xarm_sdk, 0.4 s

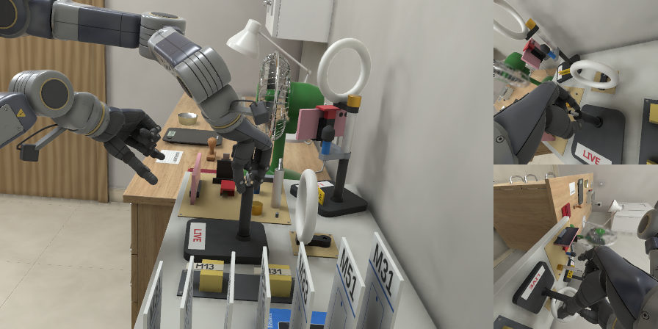R 450 61 149, 74 19 -64, -25 97 0, 72, tips 15 -12 123, 15 106 124, 6 44 74, -10 40 66, -21 39 60. L 615 101 124, -1 1 -100, -56 -83 0, 7, tips 13 -31 124, 17 -62 126, 7 -45 69, -10 -42 62, -21 -41 56. Camera 734 -658 453, -15 92 -35, 98 20 9
right.set_servo_cartesian([449.5, 60.8, 148.7, -179.9, 49.9, -165.2])
right.set_gripper_position(636)
right.move_thumb(15.1, -12.3, 123.0)
right.move_index(15.4, 105.5, 123.8)
right.move_middle(6.1, 43.6, 74.5)
right.move_ring(-9.7, 40.4, 65.9)
right.move_little(-21.1, 38.8, 60.2)
left.set_servo_cartesian([614.6, 101.1, 123.7, -179.9, 0.8, -33.8])
left.set_gripper_position(66)
left.move_thumb(12.7, -30.7, 124.0)
left.move_index(17.1, -61.6, 125.7)
left.move_middle(6.6, -44.7, 69.2)
left.move_ring(-9.9, -42.2, 61.6)
left.move_little(-21.2, -40.7, 56.1)

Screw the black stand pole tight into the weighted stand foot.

right.set_servo_cartesian([449.3, 60.7, 148.8, -179.8, 49.9, -165.1])
right.set_gripper_position(634)
right.move_thumb(14.9, -12.0, 123.1)
right.move_index(15.6, 105.7, 124.2)
right.move_middle(6.5, 43.7, 74.6)
right.move_ring(-9.7, 40.4, 65.8)
right.move_little(-20.9, 38.8, 60.0)
left.set_servo_cartesian([614.0, 101.2, 123.5, -179.9, 0.9, -33.8])
left.set_gripper_position(0)
left.move_thumb(11.9, -50.9, 120.0)
left.move_index(20.7, -43.5, 119.7)
left.move_middle(6.5, -44.8, 68.6)
left.move_ring(-9.9, -42.1, 61.1)
left.move_little(-21.2, -40.7, 55.8)
